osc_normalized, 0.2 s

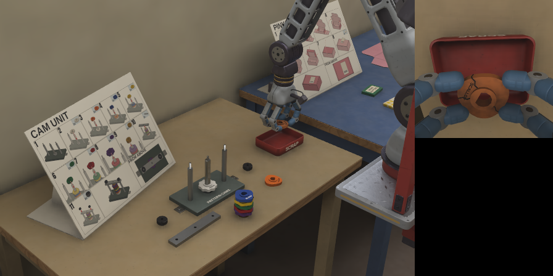R 721 22 845, 0 0 -100, 4 100 0, 35, tips 19 -26 130, 18 25 130, -18 22 129, -18 -24 129. Base. Camera -290 1374 1746, 61 -62 -49, -71 -70 1

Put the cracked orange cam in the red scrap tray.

[0.000, -0.002, -0.044, 0.000, 0.000, 0.000, 0.70, 0.000, 0.000, 0.000, 0.000, 0.000, 0.000, 0.000, -0.004, 0.006, 0.000, 0.000, 0.000, 0.000, 0.000, 0.000]
